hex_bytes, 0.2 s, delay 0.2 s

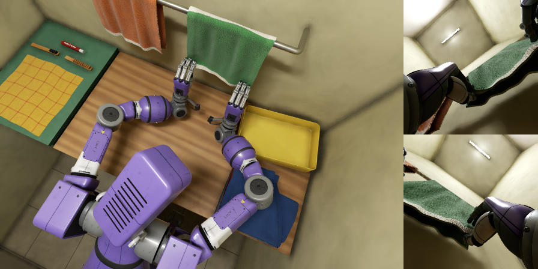R 182 696 438, 35 -41 84, -16 -91 -37, 31, tips 15 22 124, 21 68 125, 4 69 125, -12 69 121. L 1 695 533, 34 -50 80, 19 87 46, 0, tips 15 -38 125, 22 -51 126, 5 -51 126, -12 -47 122. Base. Camera 987, 5 94 33, 100 -5 0

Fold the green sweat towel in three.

8037D67FA800800800D1180181C8018007D78018007D78008007DD800800800800800800800FF5800800800800800800800800800800800800800800800
